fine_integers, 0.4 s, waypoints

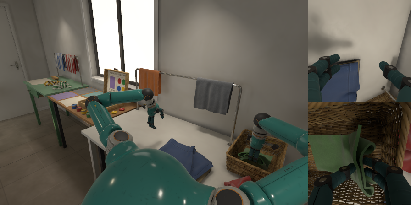R 609 -205 110, 18 0 -98, -98 1 -18, 12, tips 0 -15 145, 12 14 147, -12 14 147. L 483 343 182, 42 1 -91, 91 0 42, 79, tips 0 49 145, 12 -48 146, -12 -48 146. Base. Camera -268 -280 695, 70 61 -36, 66 -75 0
60919,-20478,10996,-21210,21340,-1873,1201,0,-1502,14486,1152,1415,14670,-1151,1402,14656,48254,34250,18211,19857,19831,4442,7949,0,4882,14544,1151,-4782,14638,-1151,-4772,14634,0,0,0

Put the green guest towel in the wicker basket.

59725,-20510,15476,-21412,21521,-1502,1069,0,-1386,14461,1152,1335,14634,-1152,1277,14612,48250,34256,18212,19857,19830,4442,8047,0,4951,14544,1152,-4818,14638,-1151,-4809,14633,-12,18,0
